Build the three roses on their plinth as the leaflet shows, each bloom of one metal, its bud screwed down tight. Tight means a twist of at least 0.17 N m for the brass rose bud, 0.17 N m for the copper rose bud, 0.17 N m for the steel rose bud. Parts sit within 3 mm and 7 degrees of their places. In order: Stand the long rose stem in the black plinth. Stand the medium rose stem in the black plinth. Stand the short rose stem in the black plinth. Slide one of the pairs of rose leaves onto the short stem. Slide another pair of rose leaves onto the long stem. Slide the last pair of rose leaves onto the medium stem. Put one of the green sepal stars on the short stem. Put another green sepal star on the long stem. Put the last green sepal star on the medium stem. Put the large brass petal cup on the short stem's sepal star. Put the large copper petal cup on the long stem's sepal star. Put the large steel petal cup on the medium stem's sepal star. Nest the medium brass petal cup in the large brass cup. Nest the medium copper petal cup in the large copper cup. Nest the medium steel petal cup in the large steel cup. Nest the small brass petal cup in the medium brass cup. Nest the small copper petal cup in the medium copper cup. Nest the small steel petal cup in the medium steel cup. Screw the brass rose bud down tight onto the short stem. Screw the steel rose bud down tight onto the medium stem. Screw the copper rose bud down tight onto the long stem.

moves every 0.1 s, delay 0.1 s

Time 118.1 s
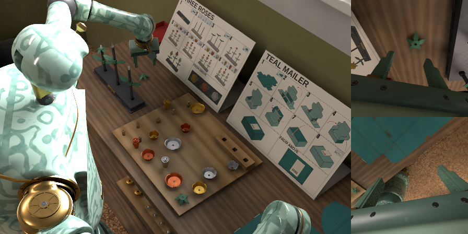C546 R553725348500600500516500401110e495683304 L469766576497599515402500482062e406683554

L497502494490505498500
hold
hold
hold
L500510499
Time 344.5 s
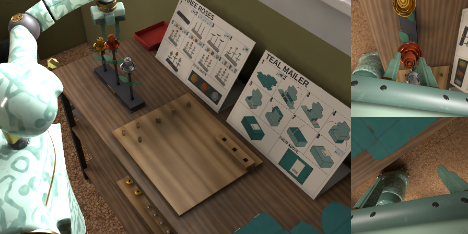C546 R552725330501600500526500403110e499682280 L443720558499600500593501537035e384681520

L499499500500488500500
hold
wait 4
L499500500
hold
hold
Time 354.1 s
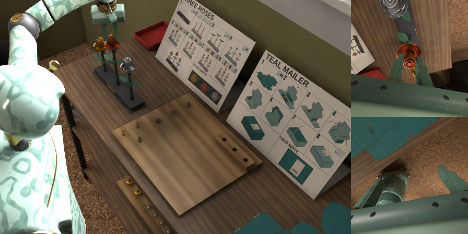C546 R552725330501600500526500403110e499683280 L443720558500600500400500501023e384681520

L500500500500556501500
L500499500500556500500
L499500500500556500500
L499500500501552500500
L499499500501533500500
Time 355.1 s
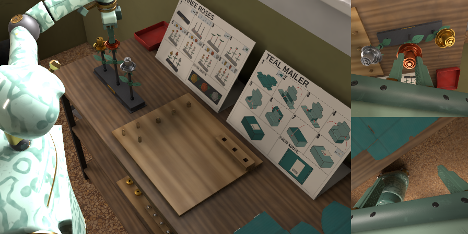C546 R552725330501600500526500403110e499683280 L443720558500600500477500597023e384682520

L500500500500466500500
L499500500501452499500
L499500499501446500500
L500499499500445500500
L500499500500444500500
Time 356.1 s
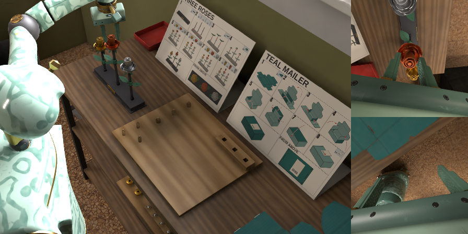C546 R552725330501600500526500403110e499683280 L443720558500600501407500463035e384682520

L500500499500444500500
L500499500500444500500
L500499500500444499500
L499500500500444499500
L499500500500444500500
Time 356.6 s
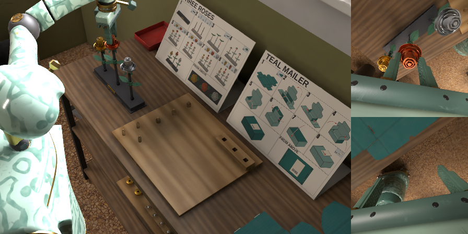C546 R552725330501600500526500403110e499683280 L443720558499600501486500401035e384681520

L500499500500444500500
L500500499500444500500
L499500499500444499500
L499499500500445499500e499502501
L500499500500445500500
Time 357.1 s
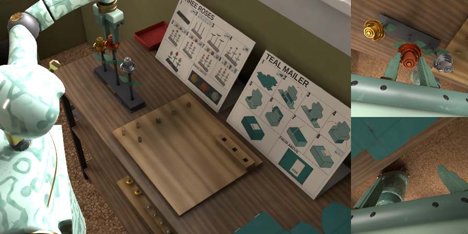C546 R552725330501600500526500403110e499683280 L443720558499600500579501439035e384680520

L501500500500445500500
L500500500500444500500
L499499500501443499500
L499499500501448499500
L499499499500468500500
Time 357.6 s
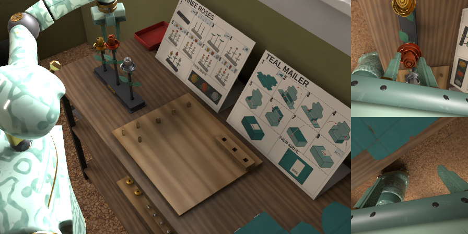C546 R552725330501600500526500403110e499683280 L443720558499600500593500537035e384680520

L500500499500488500500
hold
hold
L499499500500508500465
L499499501500518500500
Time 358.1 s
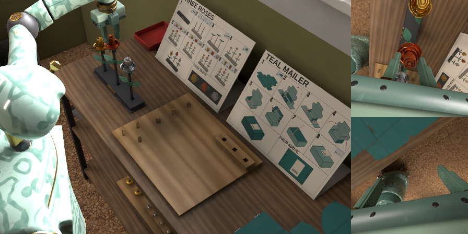C546 R552725330501600500526500403110e499683280 L443720558499600501578500562035e383680520

L499499501499534500500
L500499500500548500500
L500499500500554501500
L499499500500556501500
L499499500500556501500
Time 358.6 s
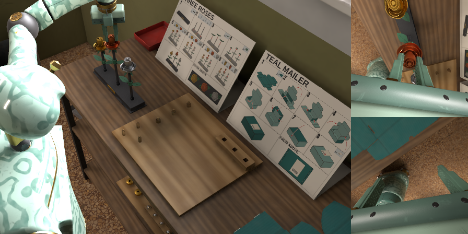C546 R552725330501600500526500403110e499683280 L443720558499600500600501499023e384680520

L499499500500556501500
L499499500500557501500
L499499500500556501500
L499499500501556501500
L499499500501556501500
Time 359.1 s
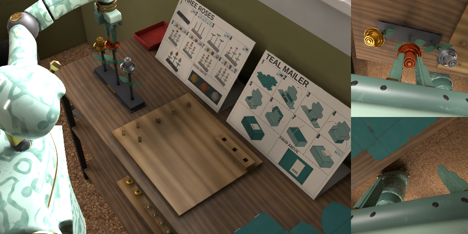C546 R552725330501600500526500403110e499683280 L443720558500600500549500413023e384680520

L499499500501556501500e501503501
L499499500501556501500
L500499500501556501500
L499499500501555501500
L499499500501556501500
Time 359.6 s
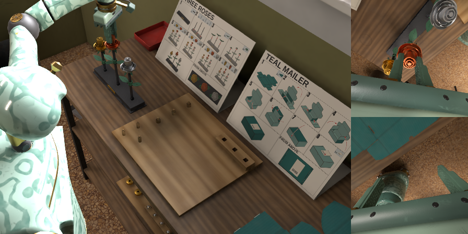C546 R552725330501600500526500403110e499683280 L443720558500600500449500414023e384681520

L499499500500556501500
L500499500500556501500
L499499500500556500500
L499499499500556500500
L499499499500556501500
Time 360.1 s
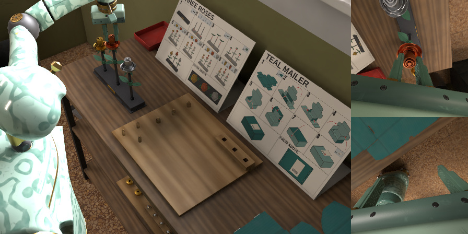C546 R552725330501600500526500403110e499683280 L443720558500600501400500501023e384681520

L499499500500556501500
L499500500500556501500
Re499500500 L499500500500555501500e502504501
L499500500500552501500
L500499500501533501500
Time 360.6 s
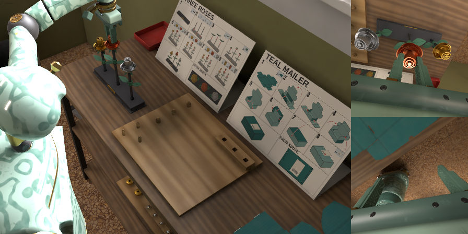C546 R552725330501600500526500403110e499683280 L443720558500600500450500587023e384681520

L499499500501511501500
hold
L499499500
L499499500501499500512
L499499500501493500500
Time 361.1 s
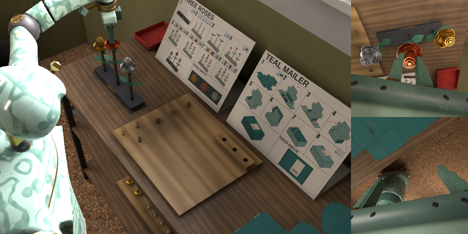C546 R552725330501600500526500403110e499683280 L443720558500600500477500597023e384682520

L500499500500483500500
L500500500500466500500
L500500500500452500500
L499500499500446500500
L500499499500444500500
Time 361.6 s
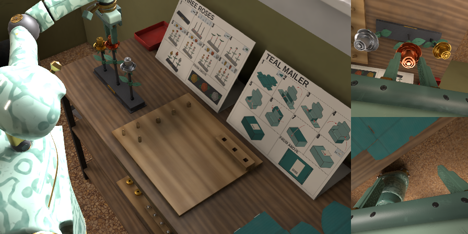C546 R552725330501600500526500403110e499683280 L443720558500600501435499576035e384681520

L500499500501444500500
L500500500501444500500
L499500500500444499500
L499500500500444499500e499502501
L499500500500445499500
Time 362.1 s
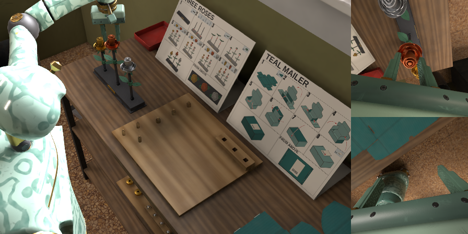C546 R552725330501600500526500403110e499683280 L443720558499600501402500482035e384680520

L500499500500445500500
L500499500500445500500
L500500499500444500500
L499500499500444499500
L499499500500444499500
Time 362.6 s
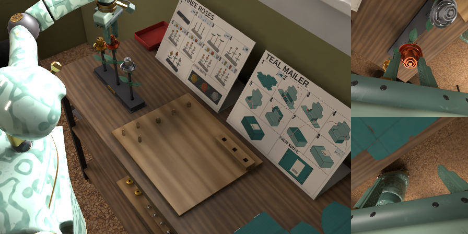C546 R552725330501600500526500403110e499683280 L443720558499600501466501406035e384680520

L499499500500444500500
L500500500500444500500
Re499500500 L500500500500445499500e501503500
L500499500500444499500
L500499499500444499500
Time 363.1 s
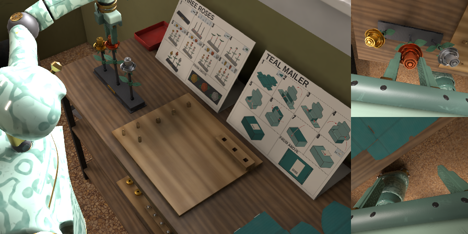C546 R552725330501600500526500403110e499683280 L443720558499600501564501423035e384680520

L499500499500444500500
L499500500500444500500
L500500500500445500500
L500499500500444499500
L500499499501448499500
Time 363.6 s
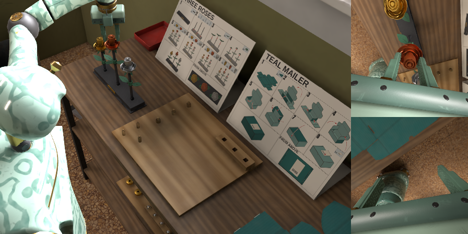C546 R552725330501600500526500403110e499683280 L443720558499600500599501517035e384680520

L499499499501467500500
L499500500500488500500
hold
hold
L500499500500509500465
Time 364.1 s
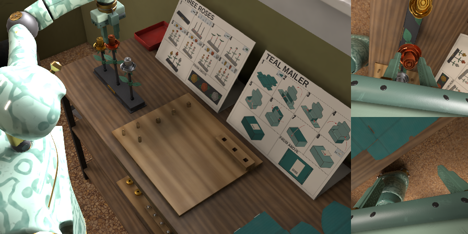C546 R552725330501600500526500403110e499683280 L443720558499600500578500563035e383679520

L500499500500519500500
L500499500500534500500
L499499500500548500500
L499499499500555500500
L499499499500556501500
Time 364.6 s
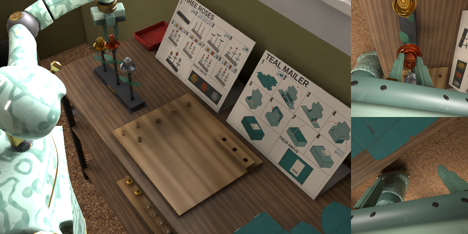C546 R552725330501600500526500403110e499683280 L443720558500600501598500519023e383679520

L499499500500556501500
L499499500499556501500
L499499500500555501500
L499499500500556501500
L499499500500556501500
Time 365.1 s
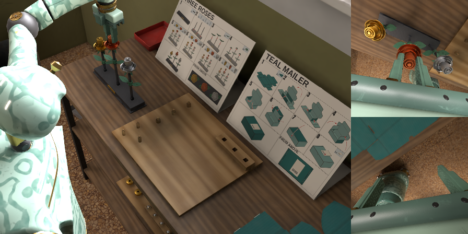C546 R552725330501600500526500403110e499683280 L443720558500600500566500425023e383679520

L499499500500556501500
L499499499501556501500e500504501
L499499499501556501500
L500499500500556500500
L500499500500556500500
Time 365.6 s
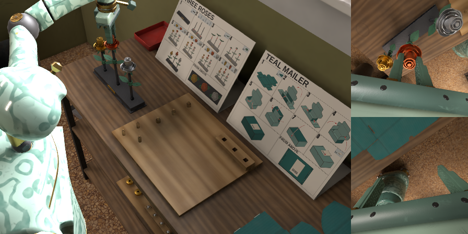C546 R552725330500600500526500403110e499684280 L443720558499600500468500405023e384681520

L499499500500556500500
L499499500500556501500
L499499500500555501500
L499499499500556501500
L499499499500556501500
